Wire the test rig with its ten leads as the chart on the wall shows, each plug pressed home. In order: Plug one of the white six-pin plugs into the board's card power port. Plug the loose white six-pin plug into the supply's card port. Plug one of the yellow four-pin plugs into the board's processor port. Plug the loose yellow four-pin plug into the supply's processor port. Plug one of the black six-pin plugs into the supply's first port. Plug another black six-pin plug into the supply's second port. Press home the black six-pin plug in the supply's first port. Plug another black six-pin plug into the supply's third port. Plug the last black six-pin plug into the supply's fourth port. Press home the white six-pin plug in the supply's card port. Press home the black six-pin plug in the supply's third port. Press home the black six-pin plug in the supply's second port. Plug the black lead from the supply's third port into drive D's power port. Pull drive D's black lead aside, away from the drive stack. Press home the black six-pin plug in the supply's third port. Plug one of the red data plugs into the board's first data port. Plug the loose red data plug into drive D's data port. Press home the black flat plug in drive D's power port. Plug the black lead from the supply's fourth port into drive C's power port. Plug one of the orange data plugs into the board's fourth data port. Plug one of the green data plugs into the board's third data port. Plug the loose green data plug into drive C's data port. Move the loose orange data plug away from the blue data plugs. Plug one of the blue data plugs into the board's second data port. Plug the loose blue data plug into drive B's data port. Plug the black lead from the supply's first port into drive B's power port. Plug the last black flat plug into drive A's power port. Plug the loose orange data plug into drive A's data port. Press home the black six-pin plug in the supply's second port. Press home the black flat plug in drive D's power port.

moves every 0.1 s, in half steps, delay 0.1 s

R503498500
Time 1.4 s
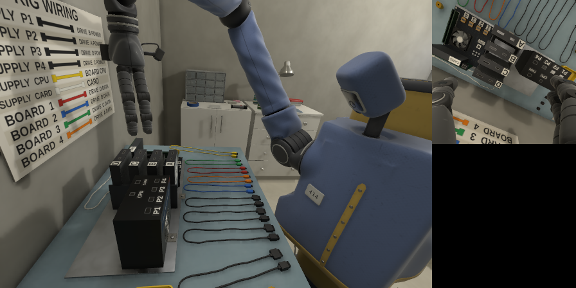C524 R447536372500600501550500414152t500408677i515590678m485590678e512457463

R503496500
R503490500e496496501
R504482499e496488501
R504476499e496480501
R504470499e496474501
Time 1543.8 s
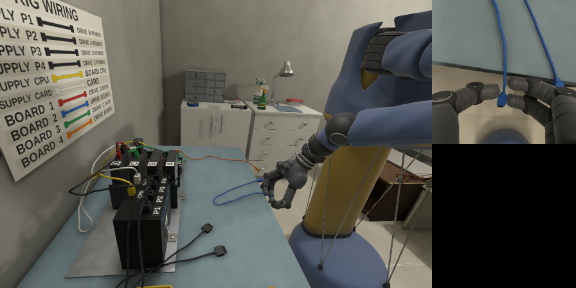C524 R553613396454589506484485597008t500483660i515513660m485514661e651495304

Rt500498499i500495500
Rt500502498i500499499m500497498
Rt500507497i500498498m500494498
Rt500510496i500496497m500491497
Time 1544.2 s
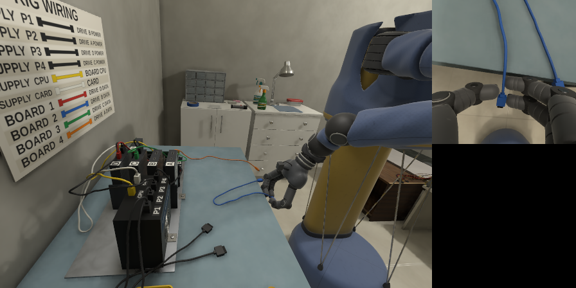C524 R553613396454589506484485597007t500482658i515509660m485513660e651495304

Rt500510495i500495496m500491496
Ri500495497
Rt500508496
hold
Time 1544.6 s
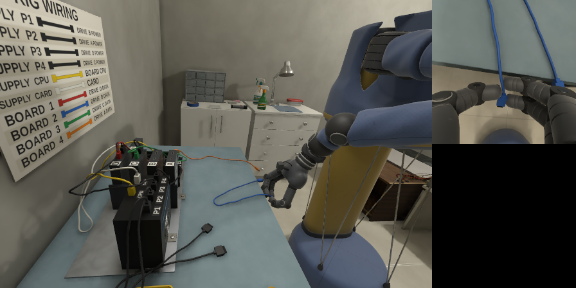C524 R553613396454589506484485597002t500485658i515507657m485513660e651495304

Rt500508496i500497499m500490496
hold
R501496504500500497500
R501486504499502487500e443468499
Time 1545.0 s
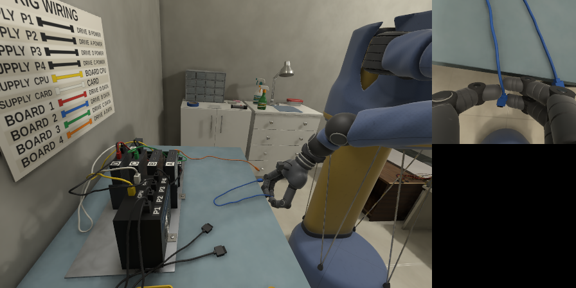C524 R553613396455589506483485597002t500485658i515506658m485513661e651495304

R501478504495502477500e392444507
R499470501490502470500e353416512
R496466501491502467500e338394526
R490460501492502466500
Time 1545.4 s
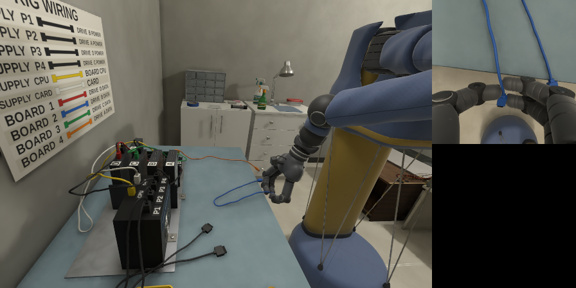C524 R553609396470595504483491598001t500486658i515506658m485513661e632484305

R482456501492500469500
R472450500493500476500
R466452500496500484500
R477468500497500491500
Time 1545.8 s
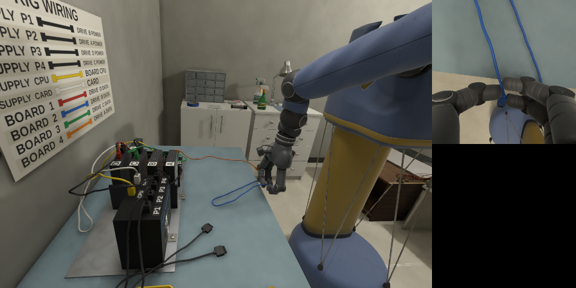C524 R549600395489599499483499599001t500486658i515505658m485513661e606463313

Rt500507497
Rt500504498i500500501m500493497
Rt500503499i500501501
R497490500t500504498
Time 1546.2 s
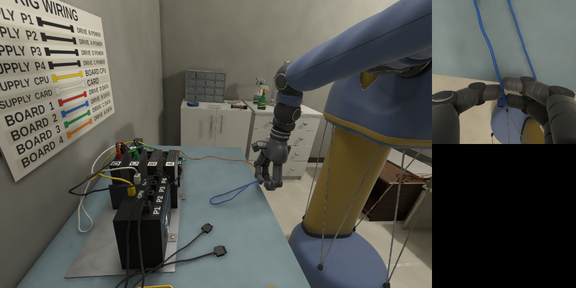C524 R547598395491600499483500599001t500486658i515506659m485513661e602459315

R485460493498500507500m500493497
R471426481498500516500
R465408476498500521500
R464408474498500521500i500499499e564450494
